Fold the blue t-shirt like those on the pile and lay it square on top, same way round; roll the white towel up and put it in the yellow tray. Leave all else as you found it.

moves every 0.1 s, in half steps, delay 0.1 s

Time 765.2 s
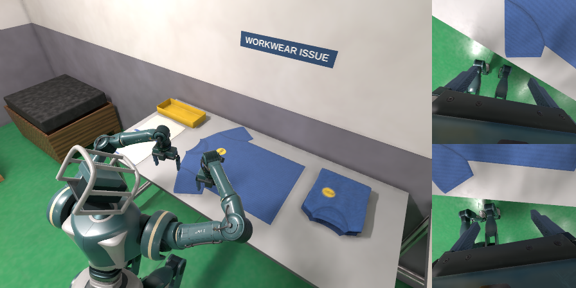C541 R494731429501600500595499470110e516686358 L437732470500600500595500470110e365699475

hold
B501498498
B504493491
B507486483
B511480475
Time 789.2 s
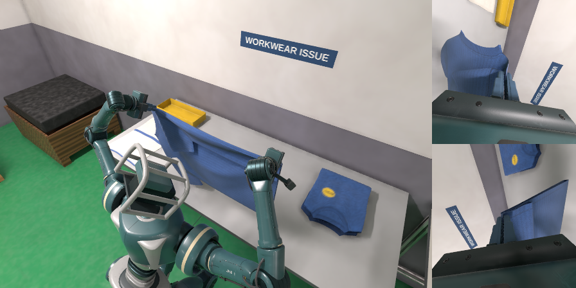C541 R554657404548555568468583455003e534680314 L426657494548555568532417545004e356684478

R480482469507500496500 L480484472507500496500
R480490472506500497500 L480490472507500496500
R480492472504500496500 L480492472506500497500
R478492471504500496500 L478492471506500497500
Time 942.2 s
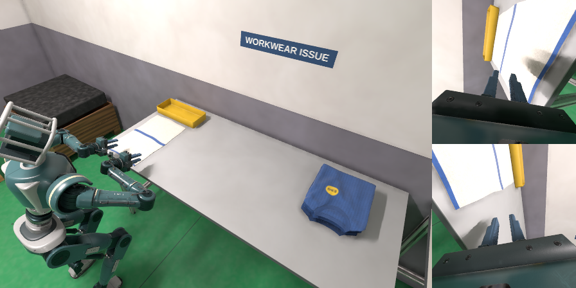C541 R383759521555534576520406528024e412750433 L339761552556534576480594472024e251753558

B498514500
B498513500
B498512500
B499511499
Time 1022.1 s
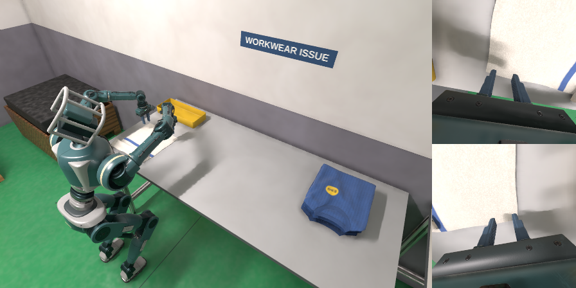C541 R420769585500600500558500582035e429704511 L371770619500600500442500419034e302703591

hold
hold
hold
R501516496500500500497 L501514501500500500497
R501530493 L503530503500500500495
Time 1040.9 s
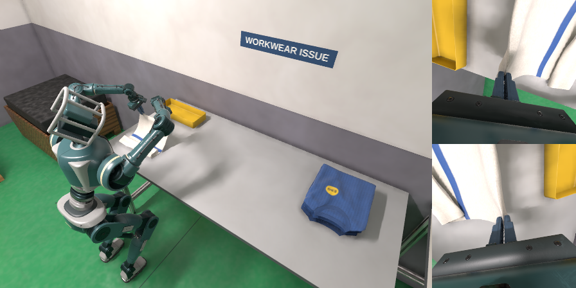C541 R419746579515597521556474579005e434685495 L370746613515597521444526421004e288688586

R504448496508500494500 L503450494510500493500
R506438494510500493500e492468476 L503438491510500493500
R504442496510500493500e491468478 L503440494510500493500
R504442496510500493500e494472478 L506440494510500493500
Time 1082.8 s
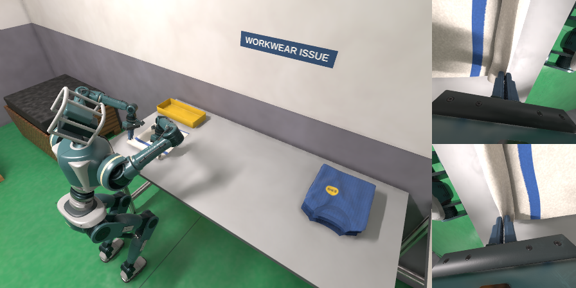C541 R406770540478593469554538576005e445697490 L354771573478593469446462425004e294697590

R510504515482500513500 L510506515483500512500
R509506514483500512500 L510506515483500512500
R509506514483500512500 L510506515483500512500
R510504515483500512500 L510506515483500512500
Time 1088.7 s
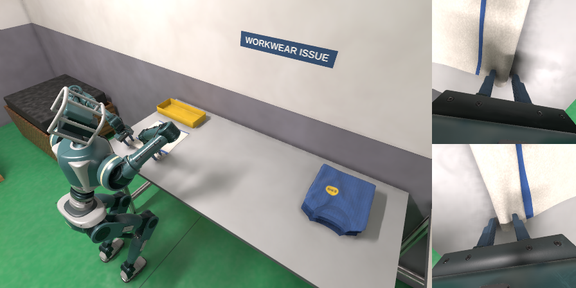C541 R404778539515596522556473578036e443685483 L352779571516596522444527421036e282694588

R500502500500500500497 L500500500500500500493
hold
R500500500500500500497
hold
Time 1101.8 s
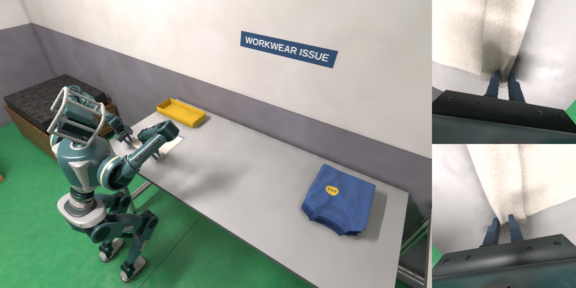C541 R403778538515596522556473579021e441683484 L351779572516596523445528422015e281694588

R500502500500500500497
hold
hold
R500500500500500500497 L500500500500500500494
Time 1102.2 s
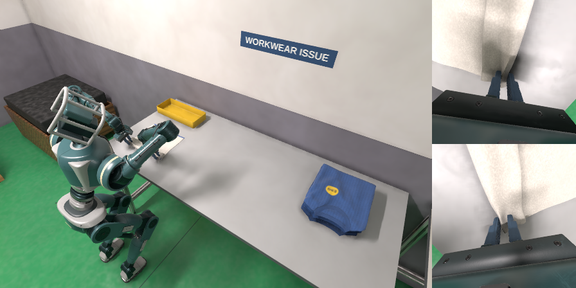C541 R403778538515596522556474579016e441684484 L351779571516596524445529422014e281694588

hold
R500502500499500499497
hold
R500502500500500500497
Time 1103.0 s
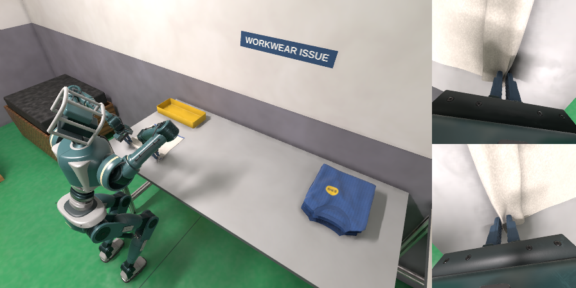C541 R403778538515596522556473579012e441683484 L351778571516596523444528422009e281693588

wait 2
R496502490497500503500e496494499 L493504493496500502500
R488502480493500504500e497494497 L487502482493500504500
R484502476493500504500 L483502478492500506500
R484500476493500504500 L481502476492500506500
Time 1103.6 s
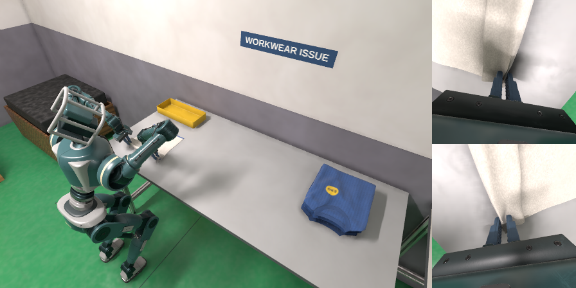C541 R402778536514597520556476579012e441682483 L350778570515597521444526421009e280693588

R484500476493500504500 L483502478490500507500
R484500476493500504497 L482502475490500507500
R482498475493500504500 L482500475492500506500
R481496474494500503500 L481498474
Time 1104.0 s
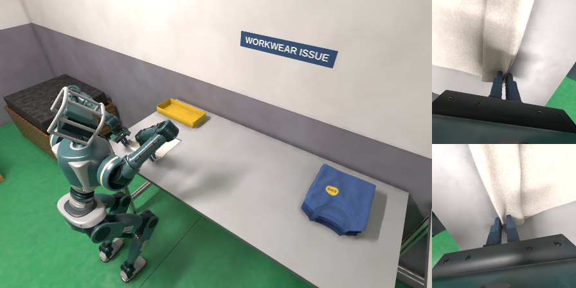C541 R399778531511598515557481580011e441682482 L346778565511598516443519420009e279693588

R481494474494500503500 L480496472494500503500
R485492478494500503500 L481494476493500504500e494490494
R493490490493500504500 L491490492492500506500e493490496
R502486504492500506500 L502486504492500506500
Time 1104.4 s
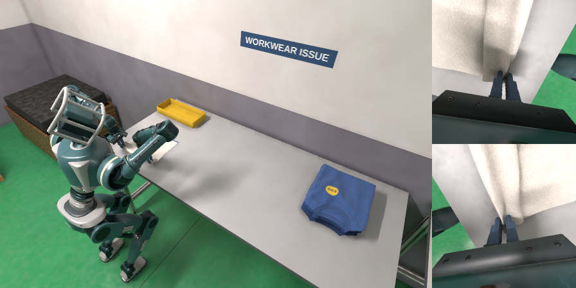C541 R395776526508599512557486581010e441682481 L342777559509599512443515419008e278692587

R507484510490500507500 L506484511490500507500
R509484511489500509500 L509484514490500507500
R507488513487500510500 L510486515489500509500
R509490514486500512497e506512503 L510490515485500510500
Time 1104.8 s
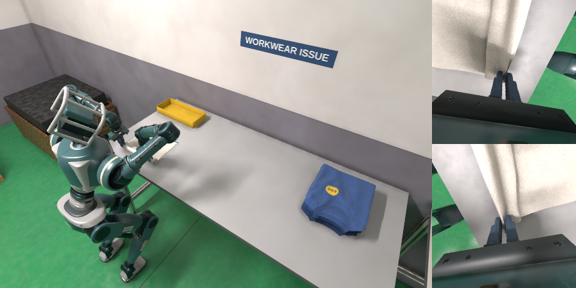C541 R396773528502600503558496581010e444684480 L344773561503600504442505419008e277692587

R510492515483500512500 L510492515483500512500
R512492517483500512500 L510492515483500512500
R512492517483500512500 L510492515483500512500
R509492517483500512500 L510494518485500513500
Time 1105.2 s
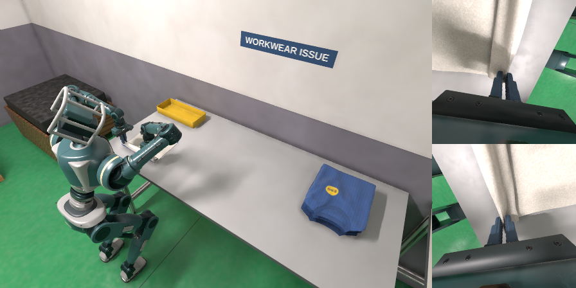C541 R398771531495600493558509581009e445686481 L346771564496600493442492419008e279693588

R510494518483500512500 L512496520485500513500
R512496520483500512500 L512498520483500512500
R513498521485500513500 L513498521483500512500
R513498521486500512500 L512498522483500512500
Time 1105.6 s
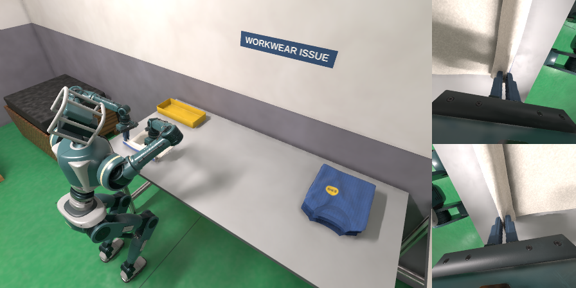C541 R400769535486597481556524579008e445691485 L348770568487597481444477421008e284696589

R515498519485500510500 L513498521483500512500
R513498518483500512500 L513498521483500512500e533508504
R512500520483500512500 L513502521485500513500
R512504520483500512500 L512506520485500513500
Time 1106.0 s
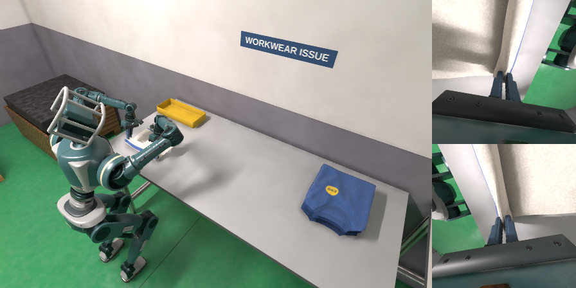C541 R404769540477592468553539575008e445698491 L352770574477592467447460425008e293699591

R513506518482500513500e485522533 L512508520483500512500
R513506518482500513500e484526534 L512506520483500512500
R515506519483500512500 L512506520483500512500
R515506519483500512500 L512506520483500512500
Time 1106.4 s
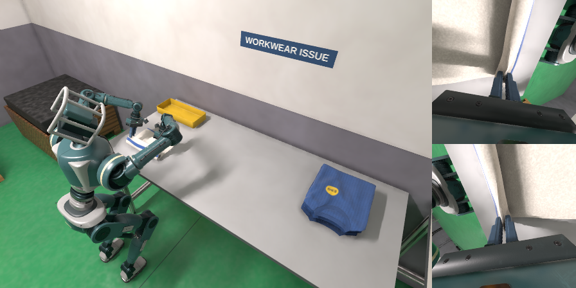C541 R406770544469585458549552569008e442702497 L354771577470586458450448430008e299703591

R512508517485500510500 L510508518486500512500
R509512514487500507500 L509510514487500510500
R507512513489500509500 L507512513489500509500
R509512514489500509500 L507512513489500509500
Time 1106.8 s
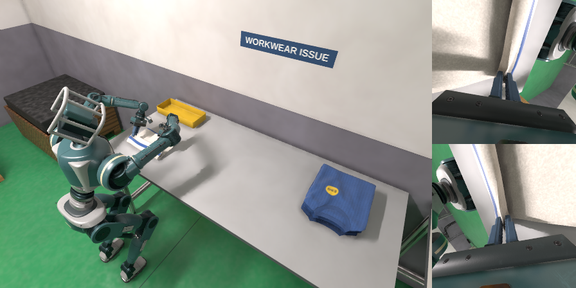C541 R409772547463577449545563563008e439709503 L357773581464578448455437437008e306708591

R509512514487500507500 L507512515489500509500
R509510511489498506500 L507512513489500509500
R506506506493498504500 L504508507
R501502501499500501500
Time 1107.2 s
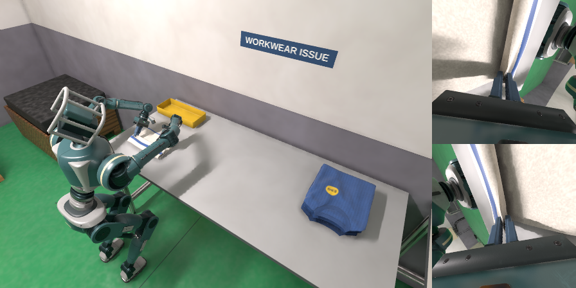C541 R410774550459570442541571557008e434716509 L359775584459570442460429442008e313714591

hold
hold
R497494494497500503500 L494494494496502502500e503494500
R493490487493500504500 L490490487493502504500
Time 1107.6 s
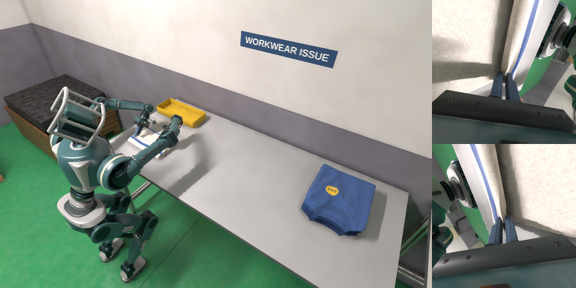C541 R411775550458570442540572557008e434717509 L359775584459570442460428443008e314715590

R491492486493500504500 L491492486493500504500
R493498487493500504500 L491498489493500504500
R493500490493500504500 L493502490493500504500
R493502490493500504500 L493502490494500506500
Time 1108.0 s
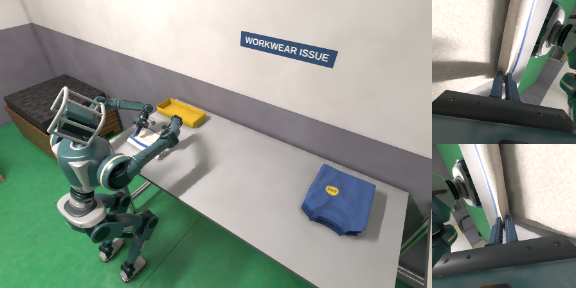C541 R409773548456566439538575553008e435717509 L357774582456566439462425446008e313714591

R493506490 L493506490494500506500
R496510490497500503500e501500499 L493510490
R497508494497500503500 L494508494
L497504500499500501500
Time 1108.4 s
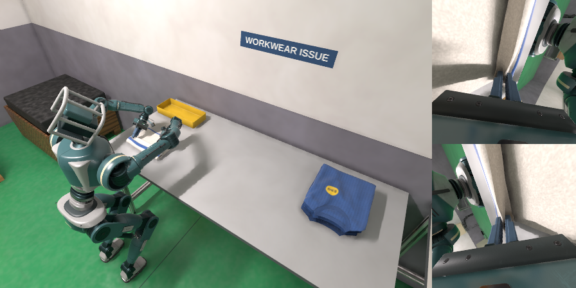C541 R407775545454562436536578551008e435718509 L355775579455562436464422449008e313716591

hold
hold
R506502506503500497500 L503502506501500499500
R509504511504500496500 L507504510504500496500
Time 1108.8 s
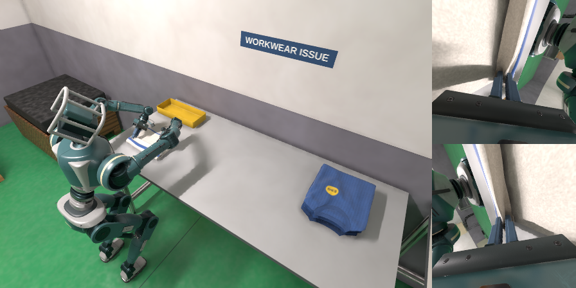C541 R407775545454562436536579550008e435718509 L355776579454562436465421449008e313716591

R510504513504500496500 L509504514506500497500
R509504511504500496508 L509502514506500497508
L504500507
R500496500501500499514 L500498500501502499512
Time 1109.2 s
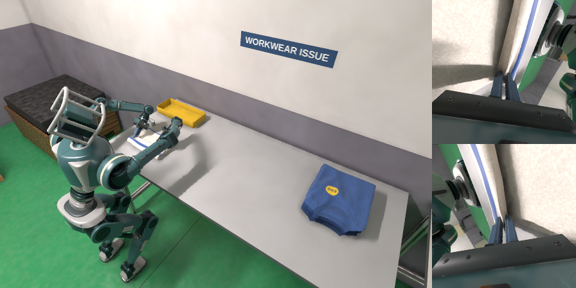C541 R409775548456565438538576553010e434718510 L357776582456565438463424447012e314716591

R499490499503498500500 L499492499501502499500
R501488501504500498503 L501488501504500496503
R503488503508500494500 L503486503508500494500
R503486506511500491503 L504486504513500493503e489472500
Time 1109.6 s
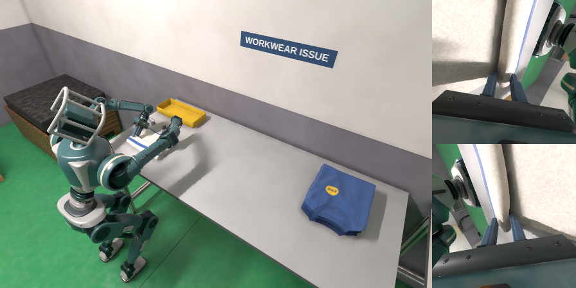C541 R409774548457567439539574555027e435717509 L357775582457567439461426445027e313715591

R504484507513500490500 L504484507513500490500e489470500
R504484507515500490503 L504486507513500490503
R501488501518500487500 L503488503518500487500
R499490499524500484503e516452469 L501486499525500482503
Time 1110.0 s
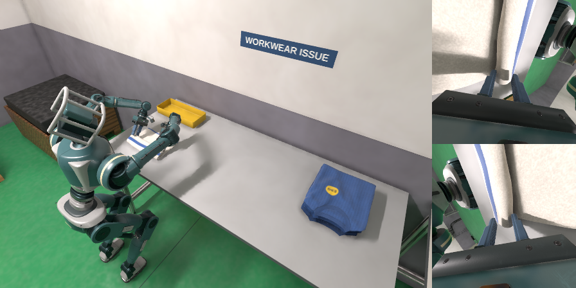C541 R410771549462575446544566561033e437711506 L358772583462575446456434439033e310709591

R497488497526500481500 L497486497526500481500
R498488496528500480503 L497488497526500481503
R498488496526500481500 L500488497526500481500
R500488497526500481503 L500486497526500481503e457464492
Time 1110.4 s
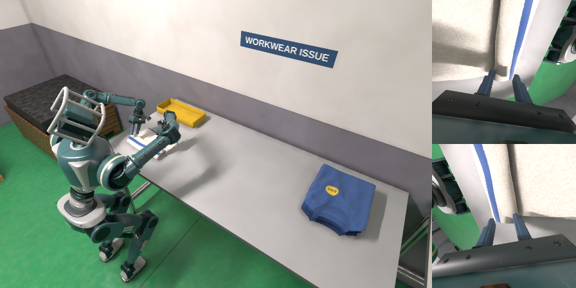C541 R410768549475590465552543574039e441699496 L358769583475590465448456427039e298700591

R499488499526500481500 L499486499526500481500
R498488496526500481500 L497486497526500481500
R493494487526502481500e503458462 L490494487526500481500
R485502478526502481500 L484500476526500481500
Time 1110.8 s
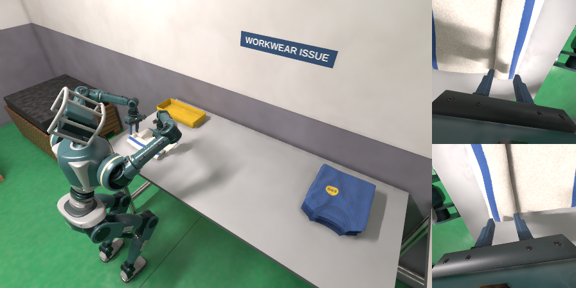C541 R409765548488598484557520580042e443690488 L357766582489598484443480420042e288694589

R481504474525500480500 L481504474526500481500
R481504474525500480500 L482504472525500482500
R481504474526500481500 L481504471525500482500e463480487
R482504472526500481500 L480502472525500482500e467480485
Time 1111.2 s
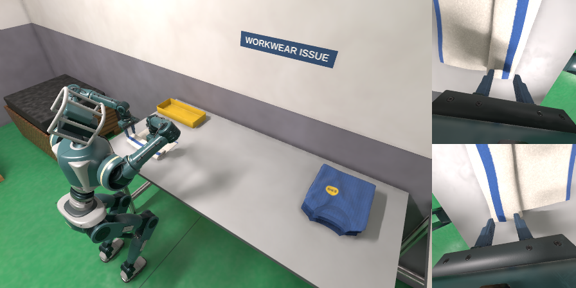C541 R406766543501600501558498581042e443684483 L354767577501600502442502419042e281691587

R482502472526500481500 L480502472525500482500e473484488
R482502475524500484500 L482502475522500483500
R488502483514500488500 L491500483514500488500
R497500494504500496500 L497500494
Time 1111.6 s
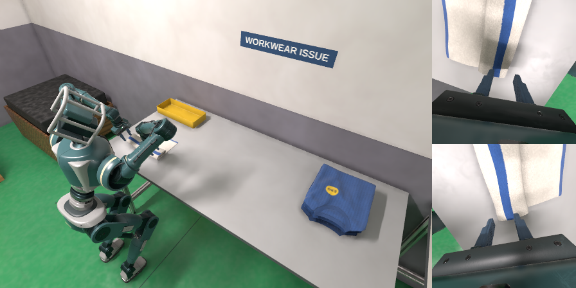C541 R401766537514597521556475579042e439677478 L349767571515597520444525421042e275688585

hold
hold
R502502510493500504508 L507502507494500506508
R505502521489500509516 L516502515489500509516
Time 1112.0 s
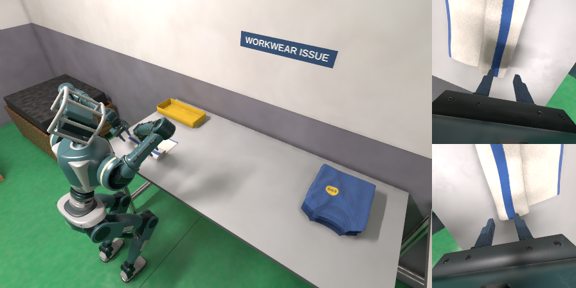C541 R401766536516596523555472578042e439676478 L349767570516596522444528422042e274687584

R509504525486500512500e505516515 L520502519486500509500
R508502524485500510510 L519502518486500509511
R508500524485500510500 L519502518486500509500
R508502524487500510506 L519502518487500510506
